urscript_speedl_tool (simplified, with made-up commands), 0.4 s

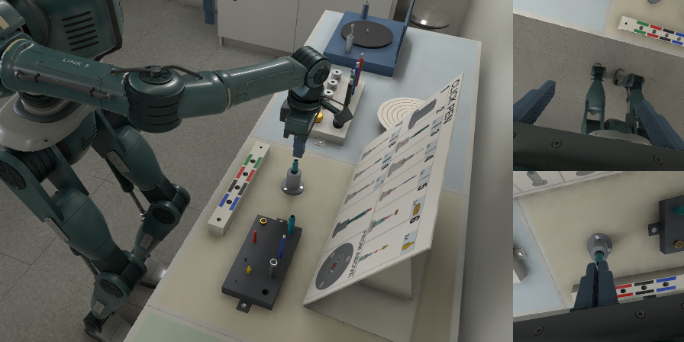R 117 685 756, 1 100 1, -35 1 -94, 3. L -56 465 962, 0 100 0, -35 0 -94, 110. Base. Camera 803, 3 70 71, 100 -4 0

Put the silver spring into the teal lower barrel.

right: speedl(in_tool([-0.001, 0.001, 0.038, 0.00, 0.00, 0.00]), a=5)
right: rq_move(255)
left: speedl(in_tool([0.000, 0.000, 0.000, 0.00, 0.00, 0.00]), a=5)
left: rq_move(0)
set_base([0.000, 0.000, 0.000])
